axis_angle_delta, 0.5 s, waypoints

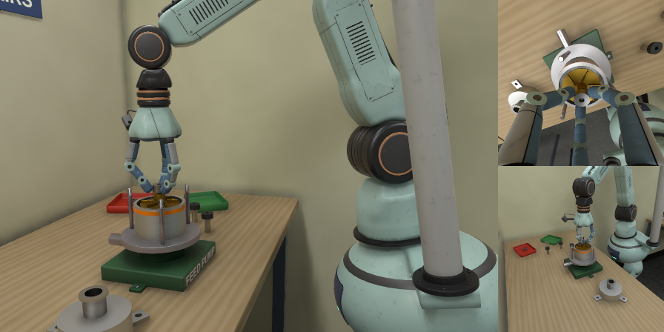R 380 151 170, -1 0 -100, -82 -57 1, 23, tips 0 -19 146, 17 10 146, -18 9 146. Base. Camera 25 799 356, 25 -95 -20, -97 -26 0

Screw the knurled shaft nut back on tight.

position: -0.1 -0.1 0.9; rotation: 0.01 0.00 1.00 47.7; gripper: 3.5; thumb: 0.0 -0.7 0.0; index: 0.5 0.2 0.0; middle: -0.5 0.3 0.0
base: 0.0 0.0 0.0
